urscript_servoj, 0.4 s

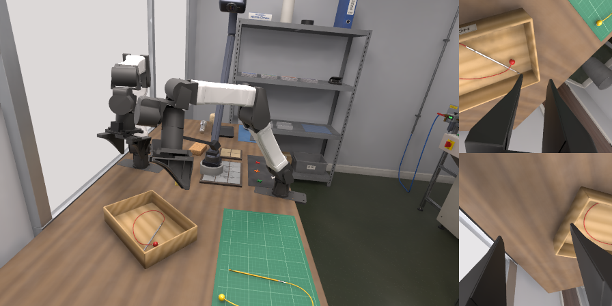R joints 24 -10 105 76 95 27, 258 -205 151, 16 -2 -99, 7 100 -1, 75. L joints 46 36 50 82 113 -8, 403 45 162, 42 13 -90, 70 59 41, 28. Camera 963 272 511, -90 -19 -38, -24 97 9
servoj([0.4199, -0.1737, 1.8395, 1.3348, 1.6519, 0.4790]) # right
rq_move(0) # right
servoj([0.8112, 0.6259, 0.8745, 1.4261, 1.9772, -0.1394]) # left
rq_move(158) # left

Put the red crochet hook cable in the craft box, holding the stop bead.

servoj([0.8133, 0.6249, 0.8752, 1.4335, 1.9772, -0.1371]) # left
